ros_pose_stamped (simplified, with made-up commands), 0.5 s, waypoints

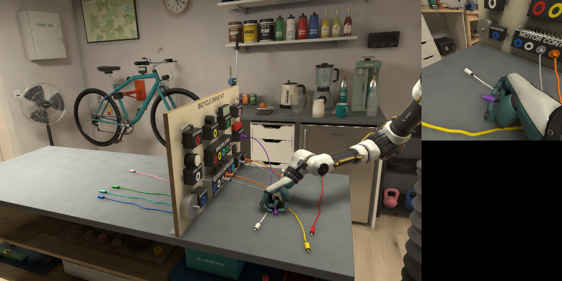R 437 -377 -3, 20 44 -87, 91 -42 0, 7, tips 17 32 106, 18 64 108, 6 44 74, -10 40 66, -21 39 60. Base. Camera 859 477 560, -22 -93 -29, -97 25 -5
pose: {position: {x: 0.4372, y: -0.3772, z: -0.0029}, orientation: {x: -0.814, y: -0.524, z: -0.212, w: 0.134}}
gripper: {position: 0.0068}
thumb: {thumb_x: 0.0172, thumb_y: 0.0319, thumb_z: 0.1061}
index: {index_x: 0.0178, index_y: 0.0637, index_z: 0.1083}
middle: {middle_x: 0.0058, middle_y: 0.0436, middle_z: 0.0740}
ring: {ring_x: -0.0099, ring_y: 0.0403, ring_z: 0.0658}
little: {little_x: -0.0211, little_y: 0.0394, little_z: 0.0597}
base: {forward: 0.0000, left: 0.0000, turn_left: 0.000}

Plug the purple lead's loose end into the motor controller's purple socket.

pose: {position: {x: 0.4365, y: -0.3770, z: -0.0042}, orientation: {x: -0.815, y: -0.523, z: -0.212, w: 0.136}}
gripper: {position: 0.0000}
thumb: {thumb_x: 0.0173, thumb_y: 0.0356, thumb_z: 0.1061}
index: {index_x: 0.0184, index_y: 0.0560, index_z: 0.1076}
middle: {middle_x: 0.0058, middle_y: 0.0435, middle_z: 0.0734}
ring: {ring_x: -0.0099, ring_y: 0.0404, ring_z: 0.0659}
little: {little_x: -0.0208, little_y: 0.0394, little_z: 0.0597}
base: {forward: 0.0000, left: -0.0001, turn_left: 0.001}
